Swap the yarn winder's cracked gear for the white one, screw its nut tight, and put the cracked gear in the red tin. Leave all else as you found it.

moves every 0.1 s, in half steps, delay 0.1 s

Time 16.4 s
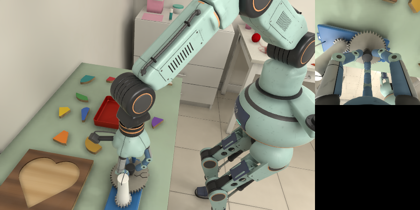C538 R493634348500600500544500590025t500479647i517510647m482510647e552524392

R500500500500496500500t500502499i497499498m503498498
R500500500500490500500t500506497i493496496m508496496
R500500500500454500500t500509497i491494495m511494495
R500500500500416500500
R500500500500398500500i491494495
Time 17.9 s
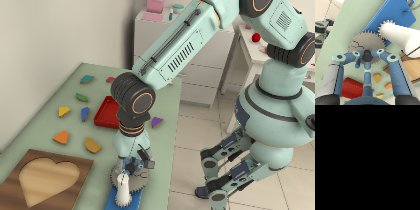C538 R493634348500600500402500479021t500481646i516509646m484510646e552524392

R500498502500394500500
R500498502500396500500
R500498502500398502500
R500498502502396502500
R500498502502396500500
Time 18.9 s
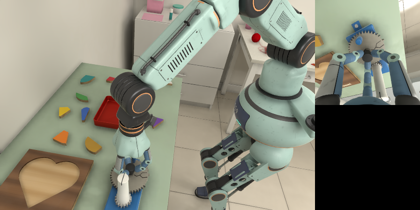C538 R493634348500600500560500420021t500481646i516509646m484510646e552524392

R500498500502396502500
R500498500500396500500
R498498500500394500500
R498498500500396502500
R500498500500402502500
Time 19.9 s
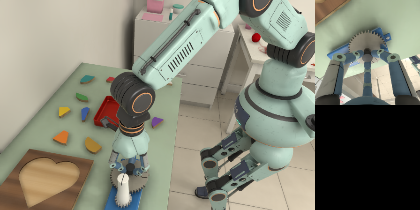C538 R493634348500600500591500542021t500481646i516509646m484509646e552524392

Rt500509496i487491492m513492493
hold
R500496500
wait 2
R500498500500502500500t500505498i493496497m507496497
R500496500500506500500t500499500i499500500m501500500
R500486502500518500500t500498500i502501500m498501500
R501478504500534500500t500496500i503502500m497502500
R501482504500566500500
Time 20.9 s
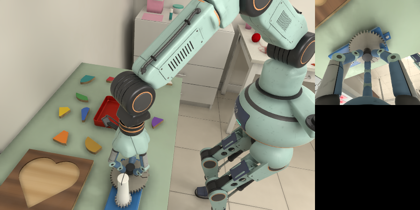C538 R493632349500600500595500532025t500479646i517509647m482511647e553522393

R500494502500594500500t500499500i503502500m498501500
R500500500500606498500t500499500m498501500
R500502500498608498500i502501500
R500500502500608500500i501501500
R500500502500606500500
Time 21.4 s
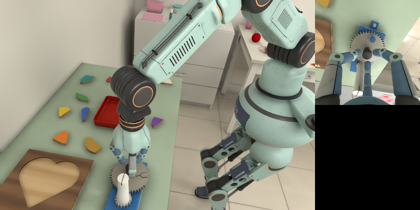C538 R493630349500600500584500445032t500476646i521512647m479512647e553522393

R500500500498604500500
R500500500498606498500
R500500500500610498500
R500500500500610498500
R500500498500606500500
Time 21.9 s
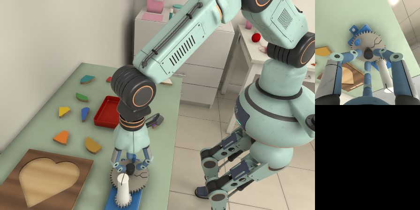C538 R493630349500600500497500400033t500476646i521512647m479512647e553522393

R500500500500604500500
R500500500498606500500
R500500500498608500500
R500500500500608500500
R500500500500606498500
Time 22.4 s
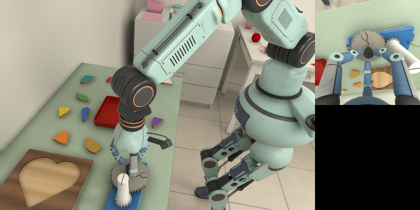C538 R493630349500600500413500450033t500476646i521512647m479512647e553522393

R500500500498606498500
R500500500498606500500
R500500500500606500500
R500500500500608500500
R500500500500608500500
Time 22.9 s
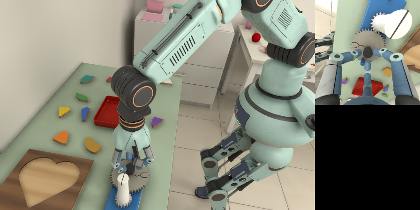C538 R493630349500600500407500537033t500476646i521512647m479512647e553522393

R500500500498606500500
R500500500498606500500
R500500500500608500500
R500500500500608500500
R500502500498604500500
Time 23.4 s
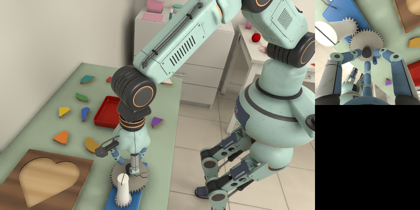C538 R493630349500600500495500600033t500476646i521512647m479512647e553522393

R500514498498576500500
R501524496500550498500
R499518494500524500500
R498506498500506500500
hold
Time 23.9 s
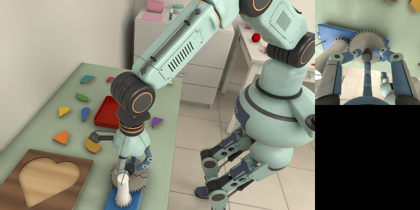C538 R493634348500600500545500589033t500476646i521512647m479512647e552524392

hold
hold
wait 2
R500502500
hold
hold
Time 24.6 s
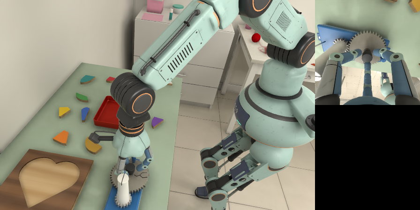C538 R493634348500600500545500589033t500476646i521512647m479512647e552524392

hold
R500500500500498500500t500504500i496498500m504497500
hold
R500500500500496500500t500504500i496497500m505497500
Rt500504500i496497500m505497500
R500500500500496500500t500499500i496497500m501500500
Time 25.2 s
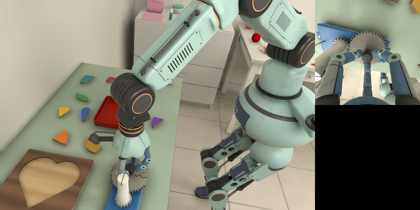C538 R493634348500600500543500590025t500479646i517510647m482510647e552524392

R500500500500490500500t500502499i497498498m504498498
R500500500500454500500t500506497i492496495m509495495
R500500500500416502500t500509496i491495494m511494494
R500500500500400502500i491494495m511494495
R500498500502396500500t500509497i490493495m513494494
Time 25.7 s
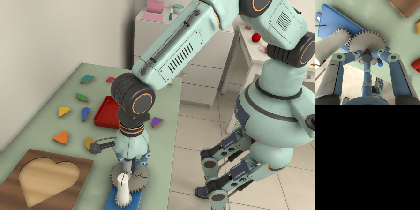C538 R493634348500600500490500599022t500480646i516510646m483509646e552524392

R500498500502396500500t500510496i488492494m514493493
R500498500500396500500
R500498500500394500500
R500498500500396502500i487491493
R502498500500396502500
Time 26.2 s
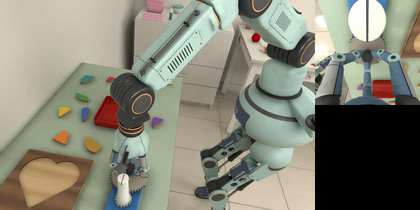C538 R493634348500600500411500545022t500481646i516509646m484509646e552524392

R502498500502396500500
R500498500502396500500
R500498500500394500500
R502498500500396500500
R502498502500396500500
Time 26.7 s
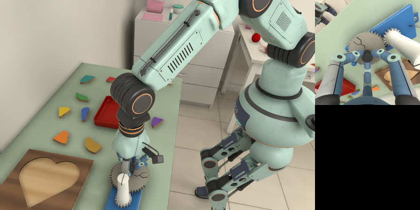C538 R493634348500600500413500451021t500481646i516510646m484509646e552524392

R502498502502394502500
R500498502502396502500
R500498500500396500500
R500498502500396500500
R500498502502396502500
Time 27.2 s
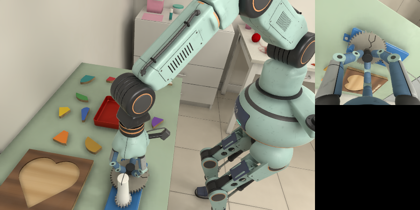C538 R493634348500600499494499400021t500481646i516510646m484509646e552524392

R500498502502396502500
R500498502500396500500
R500498502500398500500
R500498502502398502500
R500498500502396502500i488490493m514492493
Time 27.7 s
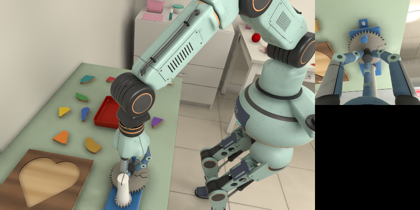C538 R493634348500600500574500433021t500481646i516510646m484509647e552524392

R500498500500396500500
R500498502500394500500
R500498502500396502500
R500498500502402502500
R498498500502438500500
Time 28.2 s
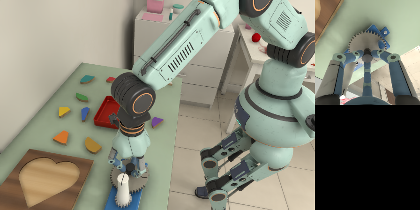C538 R493634348500600500594500533021t500481646i515509646m484509647e552524392

R498498500500478500500
Rt500508497i491491495m513495494
Rt500509496i489490493m514494493
Rt500507497i491492495m511495495
R500500500500502500500t500503499i497498498m504498498
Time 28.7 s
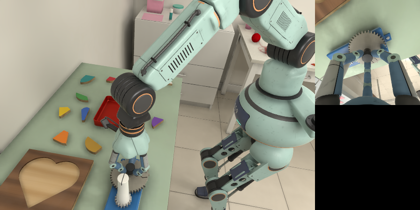C538 R493634348500600500591500542022t500481646i516509646m484510647e552524392

R500498500500506500500t500499500i501501500m499500500
R500488502500518500500t500497500i502502500m497501500
R501476506500536500500t500496500i503502500m497501500
R501480504500566500500
R500494502498592500500t500499500i502501500m498501500
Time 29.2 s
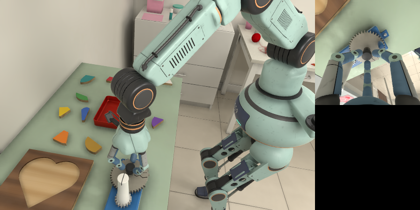C538 R493630349500600500599500513030t500476646i519512646m480511647e553522393

R500500500498604500500i502501500
R500500500500610498500m499501500
R500500500500606498500t500499500
R500502500500606500500
R500500500498606500500
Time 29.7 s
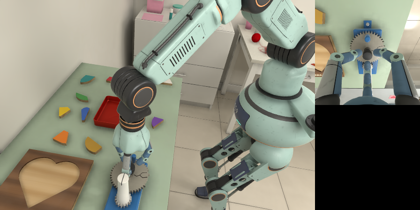C538 R493631349500600500571500430032t500476646i521513647m479512647e553522393

R500500500498608500500
R500500500500606500500
R500500500500606498500
R500500500498608498500
R500500500498610500500
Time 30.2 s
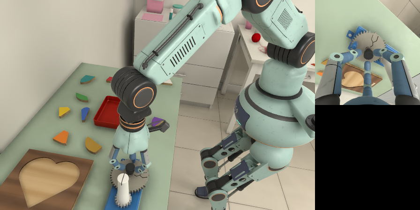C538 R493631349500600500467500406033t500475646i521513647m479512647e553522393

R500500500500606500500
R500500500500606500500
R500500500498606500500
R500500500498606500500
R500500500498606500500
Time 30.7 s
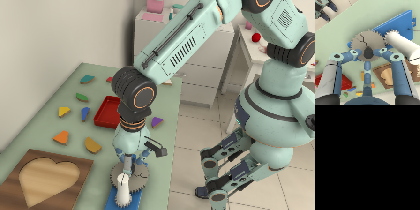C538 R493631349500600500402500479033t500475646i521513647m479512647e553522393

R500500500498606500500
R500500500498608498500
R500500500500606498500
R500500500500608500500
R500500500500608500500
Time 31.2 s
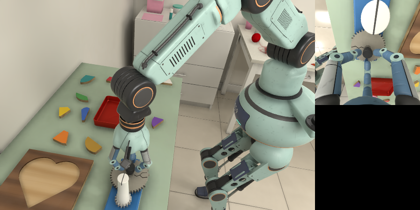C538 R493631349500600500431500572033t500475646i521513647m479512647e553522393

R500500500498606500500
R500500500498606500500
R500498500500606500500
R500502500500602500500
R501514496498576500500
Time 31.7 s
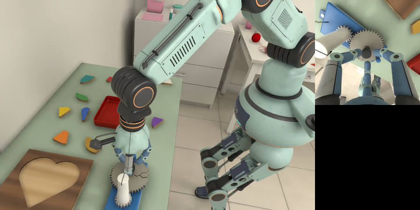C538 R493631349500600500524500597033t500475646i521513647m479512647e553522393

R499524494498548500500
R499518496500524500500
hold
hold
hold
R500500500500498500500t500504500i496497500m505497500
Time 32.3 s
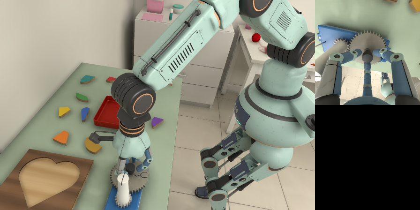C538 R493634348500600500545500589033t500475646i521513647m479512647e552524392

R500500500500496500500
R500500500500496500500t500504500i496497500m505497499
R500500500500496500500t500504500i496497500m506497499
Rt500505500i499500500m501500499
R500500500500490500500t500503498i495497497m506497497
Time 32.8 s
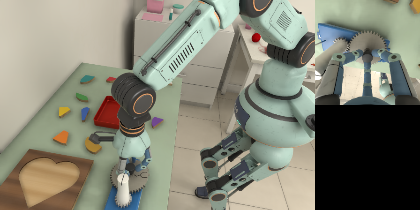C538 R493634348500600500542500591024t500480647i518510647m483510647e552524392

R500500500500454500500t500506496i490494494m511494494
R500500500502416500500t500510495i486491492m516491492
R500498500502398500500t500506497i491494495m511494495
R500498500500396500500t500507497i490494495m512494494
R500498500500396500500t500508497i489493495m513493494
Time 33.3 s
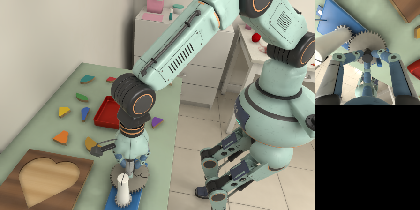C538 R493634348500600500480500598022t500481646i516510646m484509646e552524392

R500498500500396500500t500510496i487492494m514493493
R500498500500396502500
R500498500500396502500
R500498500502394500500
R500498500502396500500
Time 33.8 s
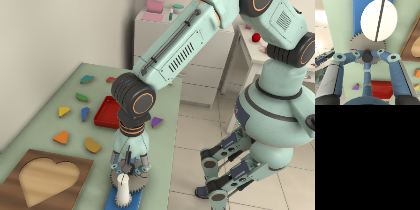C538 R493634348500600500407500536022t500481646i516510646m484509646e552524392

R502498500500396500500
R502498500500394500500
R500498500502394500500
R500498500502398500500t500509496i488491493
R500498500500396500500
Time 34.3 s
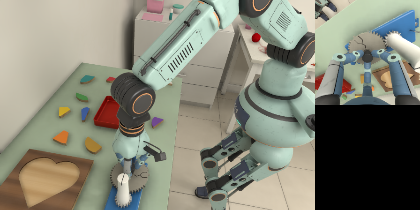C538 R493634348500600500419500442021t500481646i516510646m484509646e552524392

R502498500500396502500
R502498500500394502500
R500498500502396500500
R500498500502396500500
R500498500502396502500
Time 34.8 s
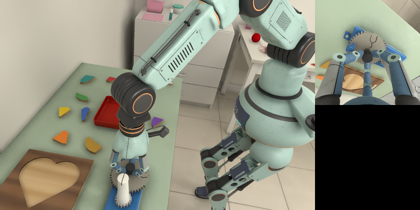C538 R493634348500600500504500400021t500481646i516510646m484509647e552524392

R500498500500396502500
R500498500500394500500
R500498502502394500500
R500498500502396502500
R500498500500394502500
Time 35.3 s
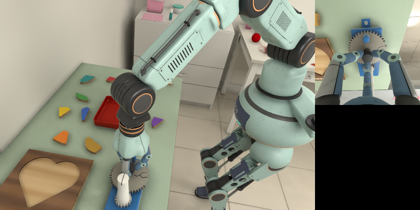C538 R493634348500600500586500449021t500481646i516510646m484509647e552524392

R500498500500394500500
R500498500502394500500
R500498500502404502500
R500498500500440500500
R500498500500478500500
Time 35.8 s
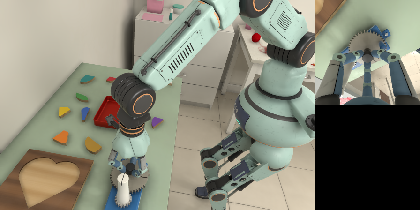C538 R493634348500600500592500538021t500481646i516509646m484509647e552524392

Rt500506497i492493495m510496495
hold
hold
hold
hold
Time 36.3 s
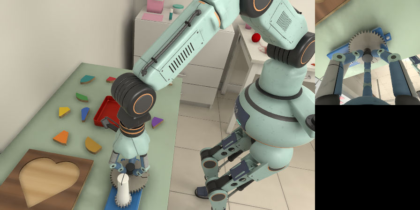C538 R493634348500600500591500542022t500481646i517509646m484510646e552524392

R498496500
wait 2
R500498502500502500500t500503499i495497498m505497498
R500496502500506500500t500499500i500499500m500499500
R499486504500518500500t500498500i502501500m498501500
R499476506498534500500t500497500i503502500m497502500
R501482504498564500500
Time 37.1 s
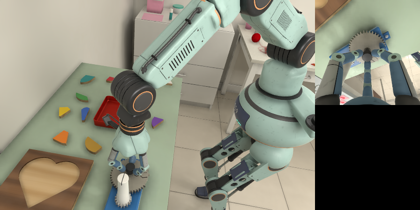C538 R493631349500600500596500528027t500478646i518510646m481511647e553522393

R500494502500590498500t500499500
R500500500500600498500i502501500m498501500
R500500500500602500500t500499500
R500500500500602500500
R500500500500600498500
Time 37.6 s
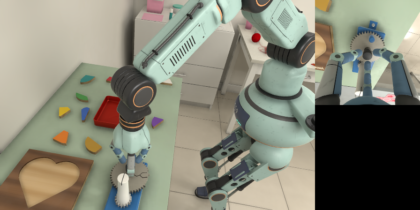C538 R493630349500600500581500441032t500476646i521512646m479512647e553522393

R500500500498602498500
R500500500498602500500
R500500500500602500500
R500500500500604500500
R500500500500602500500
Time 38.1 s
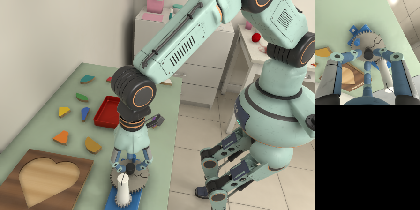C538 R493630349500600500496500400032t500476646i521512647m479512647e553522393

R500500500498600498500
R500500500498604498500
R500500500500604500500
R500500500500602500500
R500500500498602500500
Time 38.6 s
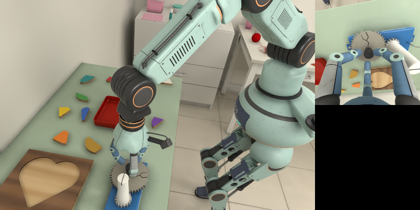C538 R493630349500600500421500439032t500476646i521512647m479512647e553522393

R500500500498602500500
R500500500500602498500
R500500500500602498500
R500502500500596500500
R500512498500574500500
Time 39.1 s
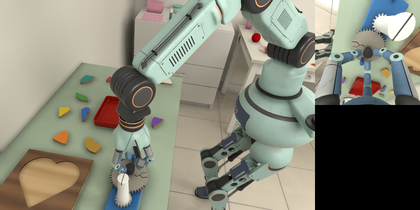C538 R493630349500600500408500539032t500476646i521512647m479512647e553522393

R501522494500548500500
R499516496500524500500
R500506498
hold
R500500500
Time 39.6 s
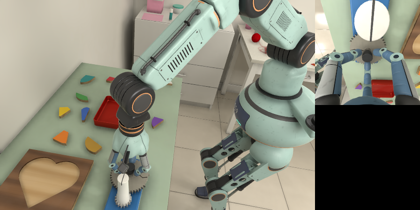C538 R493634348500600500419500559032t500476646i521512647m479512647e552524392

Rt500504500i496498500m505497499
R500500500500498500500
R500500500500496500500t500504501i496498500m505497500
Rt500504500i496498500m504498500
R500500500500496500500t500499500i495498500m499500500
Rt500504498i495497497m505497497
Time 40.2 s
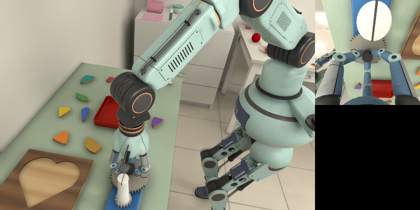C538 R493633348500600500418500557024t500480647i517510647m483510647e552524392

R500500500500488500500t500508497i491494495m510494495
R500500500500452500500t500508497m511494495
R500498500500412502500
R500498500500392502500
R500498500500390500500t500508497i490493495m511495495
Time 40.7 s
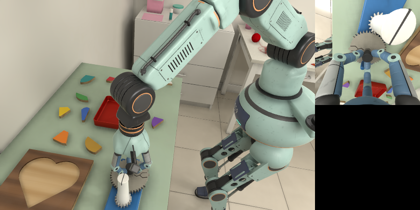C538 R493633348500600500401500514022t500481646i516510646m483509646e552524392

R500498500502392500500t500509496i489493494m513494494
R500498500502392500500t500510495i487492493m514493493
R500496500500390500500
R500496500500392500500
R500496500500390502500
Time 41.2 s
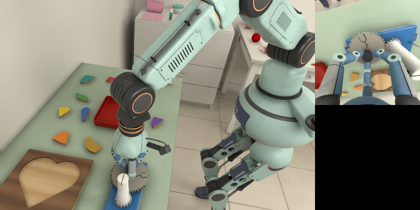C538 R493633348500600500430500429022t500481646i516510646m484509646e552524392

R500496500500392502500
R500496500502392500500
R500494500502390500500
R500494500500392500500
R500494502500392502500
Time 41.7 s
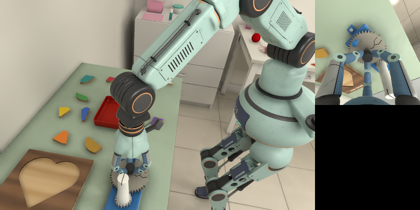C538 R493633348500600500527500404022t500481646i516510646m484509646e552524392

R500494502500392502500
R502496500502390500500
R500500500502392500500
R500500500500390500500
R500500500500392500500
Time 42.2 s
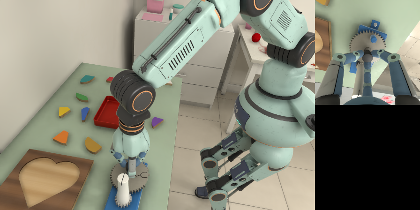C538 R493632348500600500597500474021t500481646i516510646m484509646e552524392

R502500500500400502500
R502500500500436502500
hold
Rt500508497i490492494m512494494
Rt500506498i492493496m509495496
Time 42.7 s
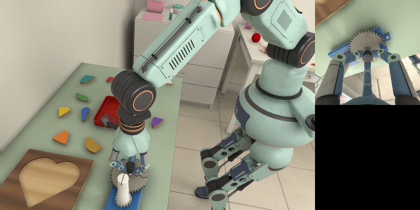C538 R493632348500600500591500542021t500481646i516510646m484509646e553523392

R498496500
R498484502i491494495
R499472508500506500500t500507497i491495495
R496474534500532500500
R490482561500558498500
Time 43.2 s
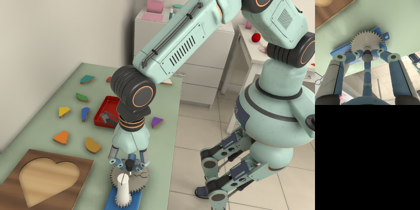C538 R493628350500600500593501537022t500480646i517509646m484509646e553520395

R486492579500572498500
R483500587500578500500t500509496i489494494m511494494
R483506587500580500500t500510496i487493494m512493494
R485516583500578498500t500510495i487492493
R487542569500566500500
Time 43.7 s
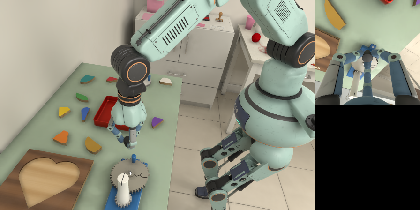C538 R489628372500600499595500467022t500481646i517509646m484509646e552515406

R491564551500550500500
R496570528502530500500t500508497i489494495m510494495
R497562508t500507498i491495496m508495496
R500544500500500500500
R500526500t500507497
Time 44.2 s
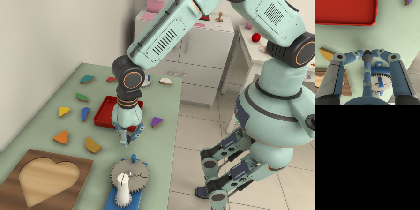C538 R487644381500600500580500439022t500481646i517509646m484509646e546523407

hold
R500506500
Rt500508497i489493495m511493495
Rt500509496i488492494m512492494
Rt500507497i490494495m510494495
R500504500t500502499i497498499m503498499
R500502500500502500500t500499500i501501500m499501500
R500500500t500497500i503502500m497502500
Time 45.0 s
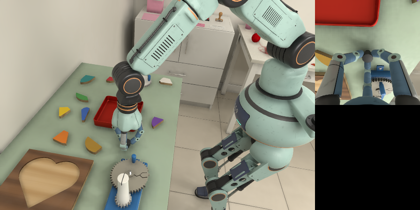C538 R487645381500600500580500439023t500481646i517510646m484510646e546523407

R500496500t500495500i504502500m496502500
R500472498t500482500i515509500m484509500
R502446496500504500500t500473500i523514500m476514500
R508432483500524500500t500466500i530518500m469517500
R512434467500546500500t500468500i530517500m470517500
